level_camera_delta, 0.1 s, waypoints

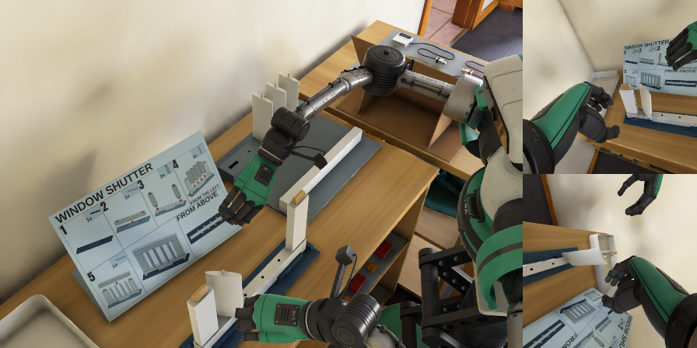R -55 893 737, -56 83 4, -14 -4 -99, 26, tips 12 27 124, 21 67 125, 4 68 125, -13 70 122, -27 73 109. L 8 868 477, -15 92 36, 98 19 -9, 44, tips 12 -17 124, 21 -76 126, 4 -77 125, -12 -77 121, -28 -79 109. Base. Camera 1174, 0 72 69, 100 0 0

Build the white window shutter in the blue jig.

R503503533500504498501t500500501i500500501m500500501l500500500 L500499499500499500501t500501500i500500500m499500500r500501500l501500500 B500500500
